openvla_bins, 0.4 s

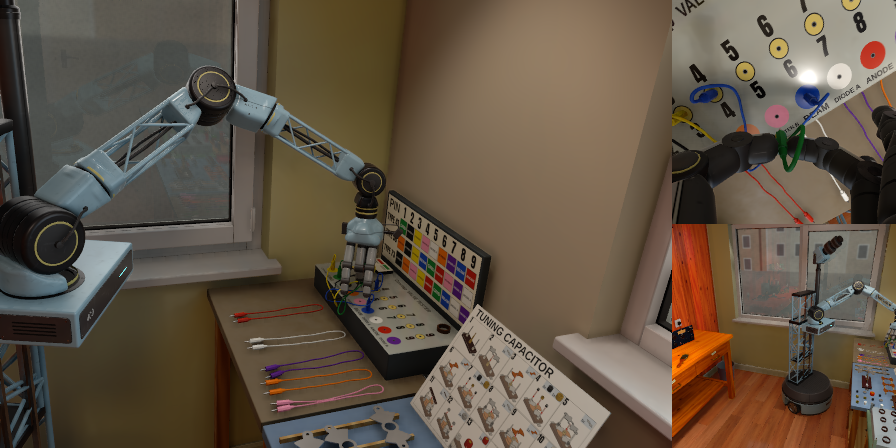R 73 149 1647, -5 97 26, -23 24 -94, 6, tips 0 -17 158, 30 97 176, 0 12 160, -30 94 176. Base. Camera 1631, 8 -93 -35

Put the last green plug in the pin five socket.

141 110 126 133 87 113 0 128 128 128 128 127 128 128 128 128 128 128 128 128 128 128
